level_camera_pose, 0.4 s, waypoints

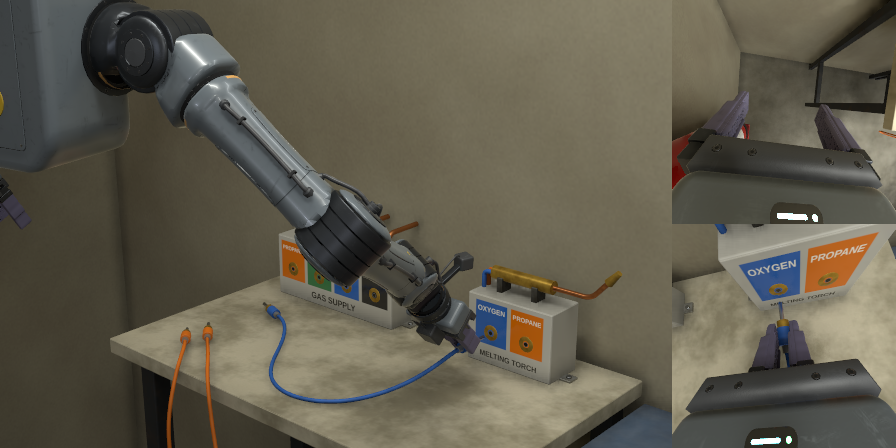R 202 765 1712, 48 72 50, 72 0 -69, 17. L -682 690 2201, 42 87 27, 67 -9 -74, 94. Base. Camera 1674, -1 31 95, 100 2 0
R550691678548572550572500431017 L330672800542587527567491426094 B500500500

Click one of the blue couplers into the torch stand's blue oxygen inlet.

R555691683548572550572500431000
